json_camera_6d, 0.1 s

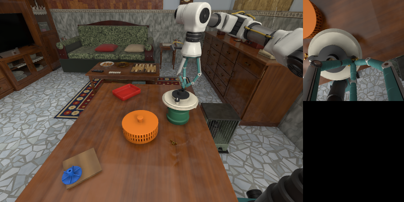R 165 -73 666, -1 83 56, 82 -32 48, 2, tips 0 -12 197, 7 6 197, -1 0 194. Base. Camera 470, 0 -83 -56
{"arm": {"position": [0.165, -0.073, 0.666], "rotation": [-0.573, -0.462, 0.677, 0.820, -0.317, 0.477], "gripper": 0.002, "thumb": [0.000, -0.012, 0.197], "index": [0.007, 0.006, 0.197], "middle": [-0.001, 0.000, 0.194]}, "base": [0.000, 0.000, 0.000]}

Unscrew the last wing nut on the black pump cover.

{"arm": {"position": [0.167, -0.075, 0.667], "rotation": [-0.748, -0.374, 0.548, 0.663, -0.416, 0.622], "gripper": 0.000, "thumb": [0.000, -0.005, 0.194], "index": [-0.001, 0.000, 0.193], "middle": [0.000, 0.000, 0.193]}, "base": [0.000, 0.000, 0.000]}
